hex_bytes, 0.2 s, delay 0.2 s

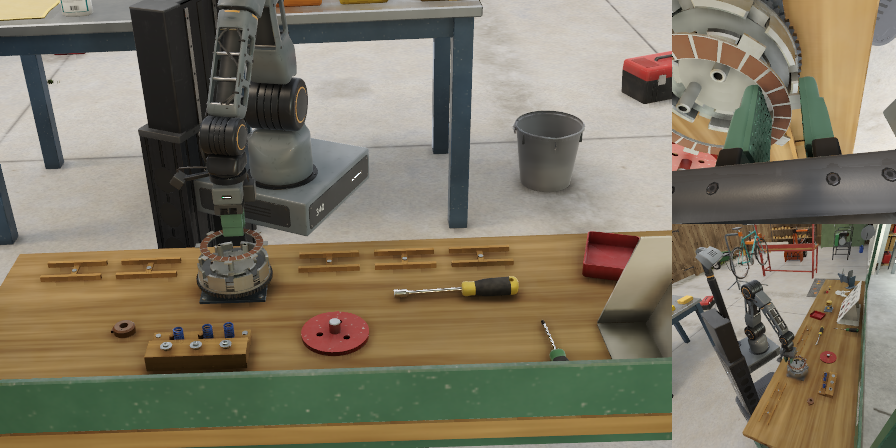R -234 839 1493, 0 100 0, 0 0 100, 25. Base. Camera 1740, -2 49 87, 100 4 0

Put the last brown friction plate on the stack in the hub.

80B7FD852800800800FFF800800800
